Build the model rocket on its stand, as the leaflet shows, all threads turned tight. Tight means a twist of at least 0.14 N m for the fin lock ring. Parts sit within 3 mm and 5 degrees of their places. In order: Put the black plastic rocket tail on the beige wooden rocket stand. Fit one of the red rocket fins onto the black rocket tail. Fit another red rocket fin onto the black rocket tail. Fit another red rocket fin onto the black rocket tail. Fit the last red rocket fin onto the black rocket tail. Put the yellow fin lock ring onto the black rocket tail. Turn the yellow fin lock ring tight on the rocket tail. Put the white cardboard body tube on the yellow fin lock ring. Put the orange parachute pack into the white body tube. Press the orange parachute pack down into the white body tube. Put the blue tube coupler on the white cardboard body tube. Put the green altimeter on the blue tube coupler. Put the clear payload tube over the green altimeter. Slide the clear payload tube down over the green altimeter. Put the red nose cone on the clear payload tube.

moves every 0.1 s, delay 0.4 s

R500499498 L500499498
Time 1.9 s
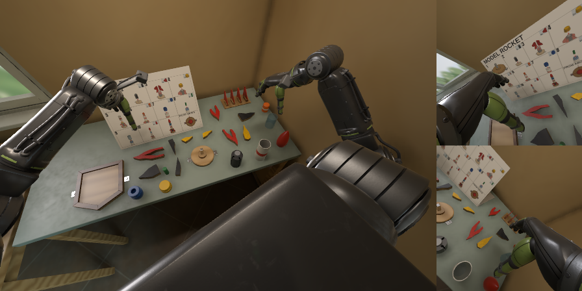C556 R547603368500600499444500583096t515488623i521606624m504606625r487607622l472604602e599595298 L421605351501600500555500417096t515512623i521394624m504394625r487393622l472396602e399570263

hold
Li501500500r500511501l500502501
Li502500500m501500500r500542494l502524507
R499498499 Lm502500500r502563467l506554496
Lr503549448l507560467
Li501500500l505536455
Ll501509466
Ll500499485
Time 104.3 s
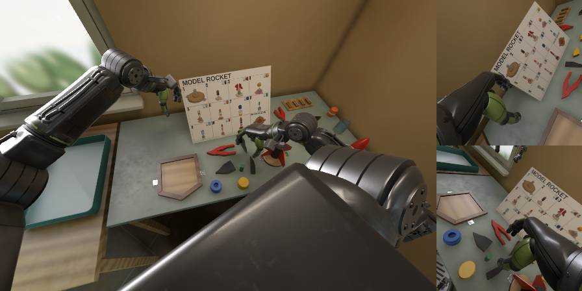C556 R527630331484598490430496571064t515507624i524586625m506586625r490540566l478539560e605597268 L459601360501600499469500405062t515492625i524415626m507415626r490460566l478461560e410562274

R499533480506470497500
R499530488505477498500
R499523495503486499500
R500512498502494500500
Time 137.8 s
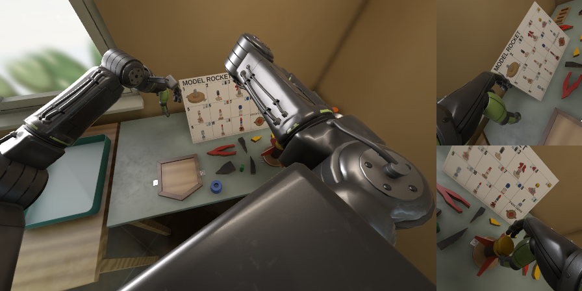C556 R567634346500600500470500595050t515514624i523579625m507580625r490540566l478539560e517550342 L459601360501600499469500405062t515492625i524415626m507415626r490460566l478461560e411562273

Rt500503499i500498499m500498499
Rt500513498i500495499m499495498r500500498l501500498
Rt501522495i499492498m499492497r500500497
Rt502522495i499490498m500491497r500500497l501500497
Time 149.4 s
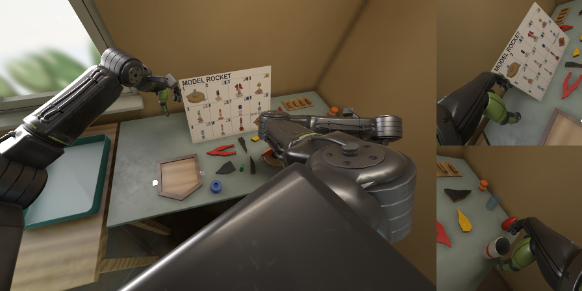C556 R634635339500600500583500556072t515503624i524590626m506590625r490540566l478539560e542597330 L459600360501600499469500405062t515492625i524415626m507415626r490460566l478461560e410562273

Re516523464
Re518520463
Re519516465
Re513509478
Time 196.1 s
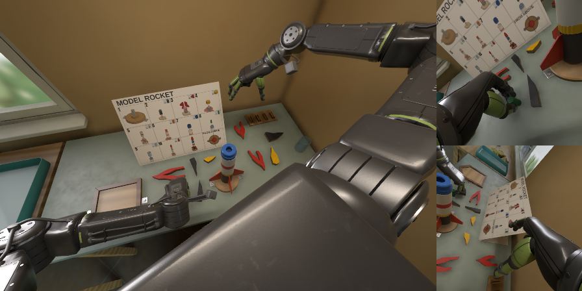C556 R526600371500600499400500508096t515488623i524606624m506606625r490540566l478539560e600535319 L469658298503600499532499405011t515470625i524444626m506444626r490460566l479461560e403593252

L500475500t503486496r500500497l500500498e497487508
L500462500500504500500r500500497l500500498e493481509
L501453500500509500500e489474509
L502450500500512500500r500499498l500499498e489469510
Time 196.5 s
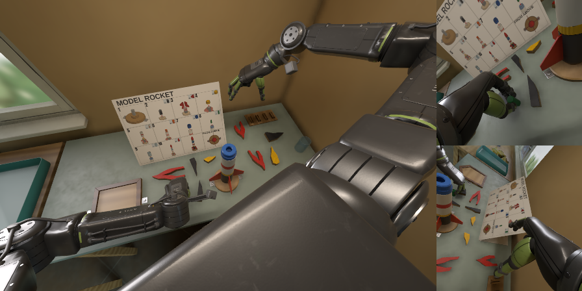C556 R526600371500600499400500508096t515488623i524606624m506606625r490540566l478539560e600535319 L469657298503600499532498405009t514468624i524444626m506443625r490460562l479460556e403593252

L504448501500513500500r500499498l500499498
L508448502500513500500t503483495i498510496m499507497
L511448504500513500500r499499499l500499499e498468513
L514449506500513500500e502466515
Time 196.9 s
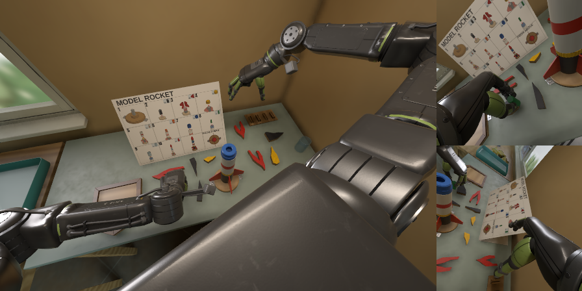C556 R526600371500600499400500508096t515488623i524606624m506606625r490540566l478539560e600535319 L469640298503600499524499403009t514468625i524445626m506443625r490460559l479460553e399585255

L517451507500513500500r500499499e506467516
L521453508500513500500e510469517
L525455510500513500500
L529458512500513500500t504482494r499498499
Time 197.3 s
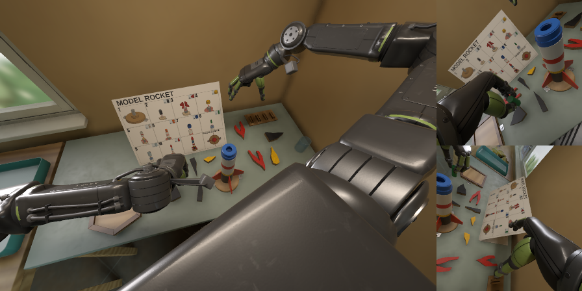C556 R526600371500600499400500508096t515488623i524606624m506606625r490540566l478539560e600535319 L473618300502600499504499400009t514468625i525445626m506444625r490459557l478458551e397571260

L533462514500513500500i496510496
L538470516501513499500i496511496
L541477517501513499500m500507496e530478519
L541489518501512500500t503482494i497512495e530468516
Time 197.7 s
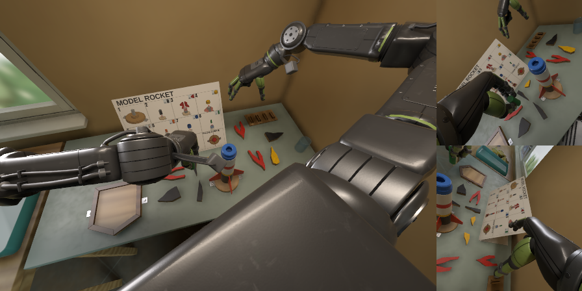C556 R526600371500600499400500508096t515488623i524606624m506606625r490540566l478539560e600535319 L482598305501600499484499401008t514468625i525445626m506444625r490458556l478458551e401558267

L537501516501511500500e527466511
L523512510500508499500e518480506
L509518504500504499500e508497503
L501513500
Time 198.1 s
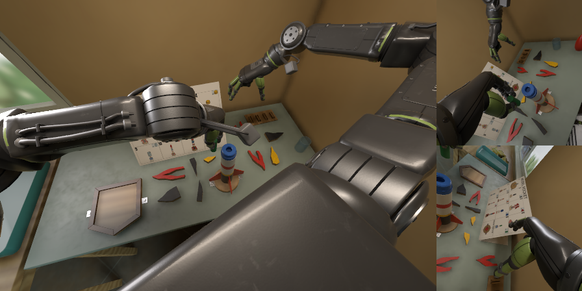C556 R526600371500600499400500508096t515488623i524606624m506606625r490540566l478539560e600535319 L499586312501600500465500406009t515468624i524444627m506444625r489457556l478458551e412548276

hold
L499500498501500500500
hold
hold
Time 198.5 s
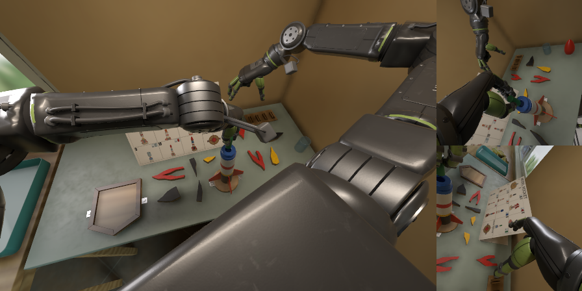C556 R526600371500600499400500508096t515488623i524606624m506606625r490540566l478539560e599534319 L508592316501600499455499410009t515468624i524444626m506444625r489457556l478458551e420539279

hold
hold
hold
L498501498500500496500
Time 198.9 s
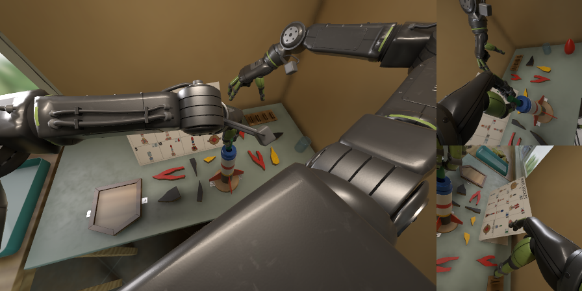C556 R526600371500600499400500508096t515488623i524606624m506606625r490540566l478539560e600534319 L508592316502600500455500411009t515468624i524444626m506444625r489457556l478458551e420540279

L497503498501500492500
L498504498501500494500
L499504498
L501503498
L501503499
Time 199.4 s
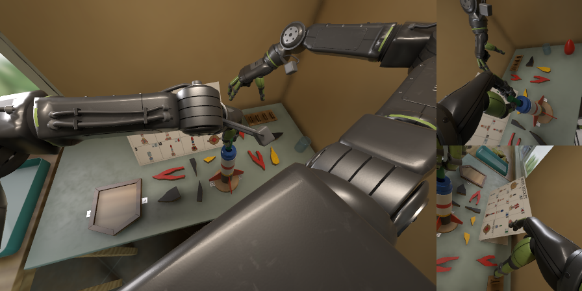C556 R526600371500600499400500508096t515488623i524606624m506606625r490540566l478539560e599534319 L508593316504600499456501410009t515468624i524444626m506444625r489457556l478458551e419541279

L500503499
L499504498
L499505498
L500505498
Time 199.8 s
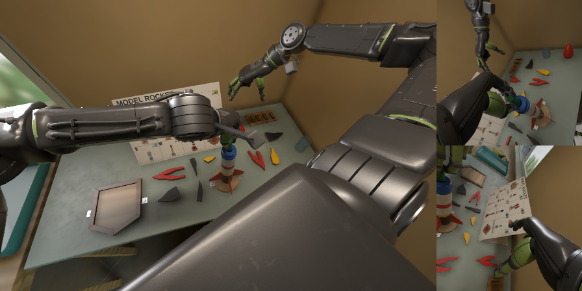C556 R526600371500600499400500508096t515488623i524606624m506606625r490540566l478539560e600535319 L508595316509600500456504410009t515468624i524444626m506444625r489457556l478458551e417544278

L500504499
L500503499
L500502498
hold
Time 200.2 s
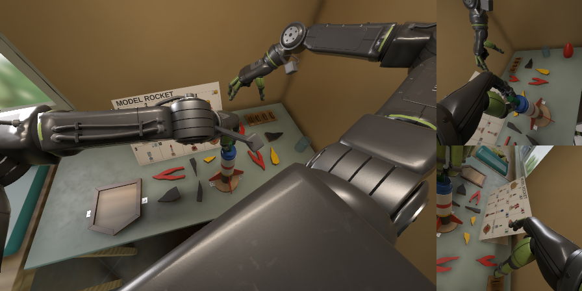C556 R526600371500600499400500508096t515488623i524606624m506606625r490540566l478539560e600534319 L508597316509600500456504410009t515468624i524444626m506444625r489457556l478458551e417546278

hold
hold
hold
R503498494500502500500t500511501i500485501m500487500 Lt501491498i499506498m500503499
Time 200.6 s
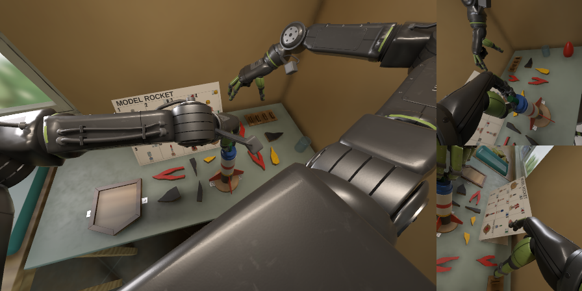C556 R526600371500600499400500508096t515488623i524606624m506606625r490540566l478539560e600535319 L508599316509600500456504410009t515468624i524444626m506444625r489457556l478458551e417547278

R505498489500504499500 Lt500499500i500501500m500501500
R505497488500504500500t500513501i500489500m500488500 Lt500502500i500498500m500498500
R504497488500504500500t500506500i500501500m500499500 Lt500504500i500496500m500496500
R503498488500503500500t500504500i500499500m500497500 Lt500510500i500487500m500488500r500501502l500501501
R506497485500504500500t500504500i500496500r500500499 L499499499t500511500i499485499m500486500r501504503l500500503
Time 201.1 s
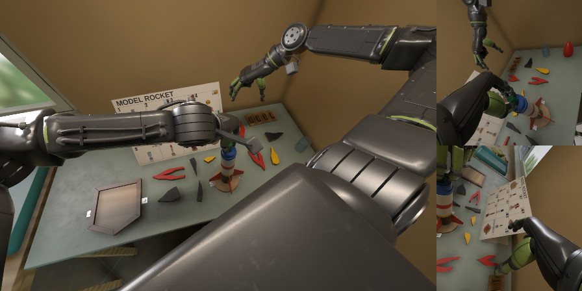C556 R527600370500600499400500510087t515495624i524596626m506598625r490540566l478539560e601536318 L508599316509600500456504410009t515468625i524444626m506443625r489457556l478458551e417547278

R514497476500509499500t500501500i499500500m501500500r500499500 Lt500504500i499491499m500491500r500501505l500501504
R523496468500514500500i499500500m500499500r500500501 Li500498499m500497500r500501503l501503504
R531497464500517500500m500499500r500500501 L500491498r500499505l501502505
R537498464500519500500i500499500e503460452 L500480498t500499500i500501500
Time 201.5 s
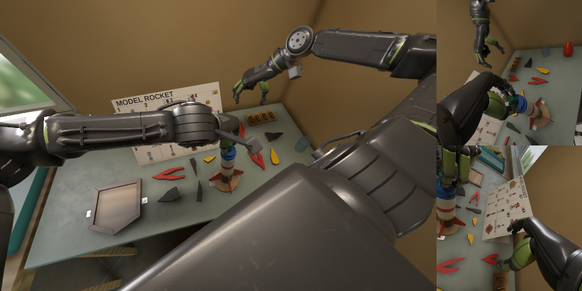C556 R528600365500600499401500515073t515503624i524591625m506591625r490540566l478539560e604538313 L508599316509600500456504410026t515476625i524434627m506435625r490458557l478459552e417547278

R541501468500519500500 L495473497500499500500r500499503
R544503473500518500500 L487470495500498500500r500500502l500500501
R546506480499518499500 L476474492500497500500e481482488
R548509487499519499500 L464479488500497500500r500501501
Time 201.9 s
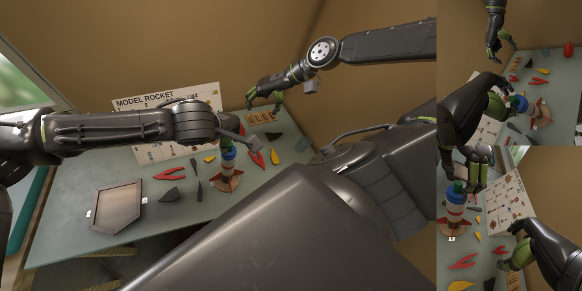C556 R539599352500600500407500536071t515504624i523590625m506590625r490540567l478539560e607517299 L508596316509600500456504411033t515478625i524429625m506429625r490459563l478461558e417546278

R548512495499519499500 L457485486500497500500r500501501
R547515502499518500500 L455490485500497500500
R546520508500518500500 L455493485500496500500
R543524513500519499500 L455495485499496500500
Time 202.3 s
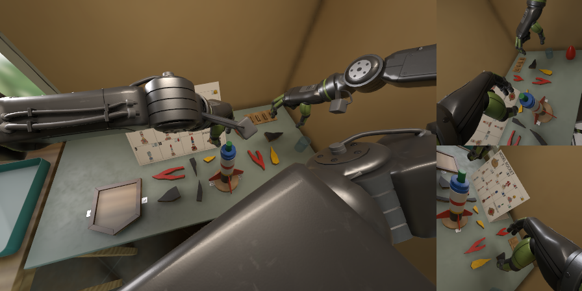C556 R558601343499600500421500561070t515504624i523590625m506590625r490540567l479539560e608508278 L500585314509600501459504409033t515477625i524430625m506429625r490459565l478461559e411539275

R539527517500519499500 L455497485499496500500e468500464
R535530519500518499500 L455498486500497501500e470500462
R529534519500518499500 L459499487500497501500e475503464
R525539518500519499500 L466500488500497500500e481504469
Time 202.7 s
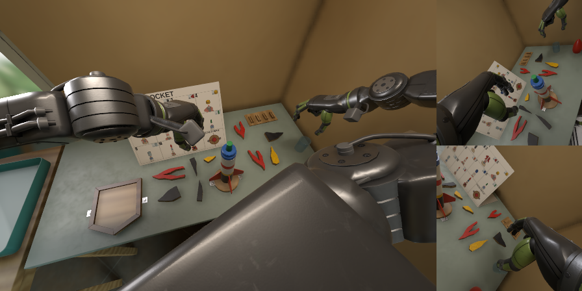C556 R579609345499600500441499581070t515504624i523590626m506590625r490540567l479539560e612512270 L481581309509600502464505407033t515477625i524430625m506429625r490460566l478461559e396538263

R519543515500519499500 L479500492
R513545512500518499500e495520543
R507542507501515500500e494521538
R502534503501510500500e495520527
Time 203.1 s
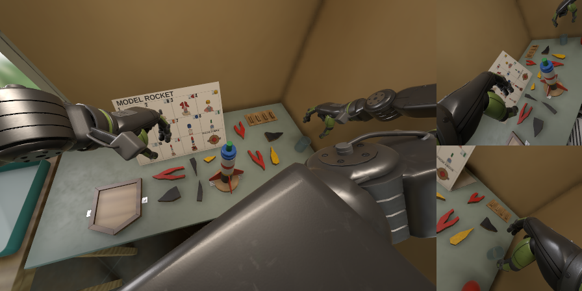C556 R594623353499600499466500594070t515504624i523590626m506590625r490540567l479539560e614518279 L463581303509600502469505405033t515477625i524430625m506429625r490460566l478461559e382539247

R500519500500505499500e497513515
R499506498
L499498497500500500500
L499499498
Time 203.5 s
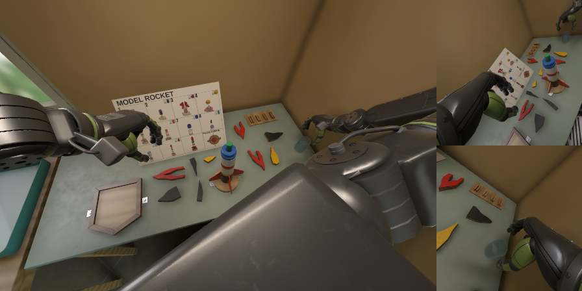C556 R599642357499600499491500600070t515504624i523590626m506590625r490540567l479539560e612528295 L459581302509600502469504405033t515477625i524430625m506429625r490460566l478461559e379540241

hold
hold
hold
hold
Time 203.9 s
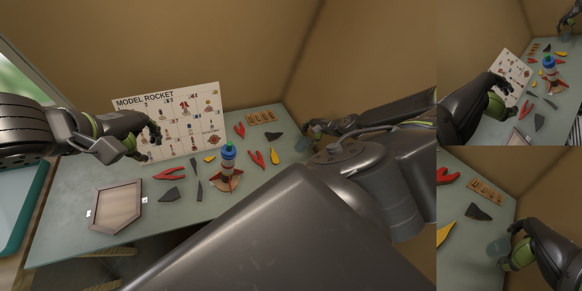C556 R599645358500600499493501600070t515504624i523590626m506590625r490540567l479539560e612531299 L459581302509600502469504405033t515477625i524430625m506429625r490460566l478461559e380540241

hold
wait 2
R499498500
hold
hold
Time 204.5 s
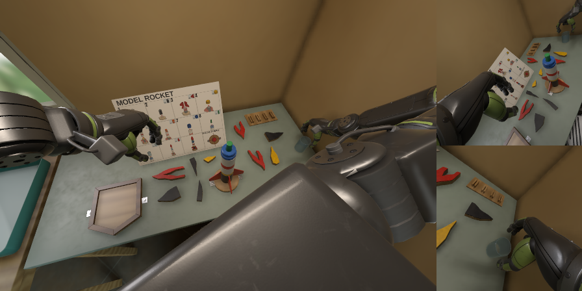C556 R599645358500600499493501600070t515504624i523590626m506590625r490540567l479539560e612531299 L459581302509600502469504405033t515477625i524430625m506429625r490460566l478461559e380540241

R499507499t500502500i500498500m500498500
R499516500501500500500t500505500i500496500m500495500
R500518500i500496500m500495500
R500516500t500505500i500496500m500495500
R499509499t500504500i500496500m500495500
